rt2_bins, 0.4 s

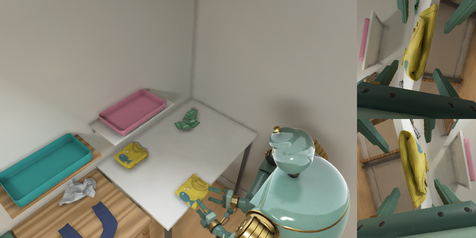R 401 -41 787, 94 31 -12, 12 0 99, 80. L 402 63 787, 95 -29 -11, -12 0 -99, 80. Base. Camera -14 716 2106, 49 -56 -67, -75 -66 1

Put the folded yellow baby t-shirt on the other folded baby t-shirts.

0 140 128 128 128 128 128 71 139 128 128 128 128 128 69 128 128 128
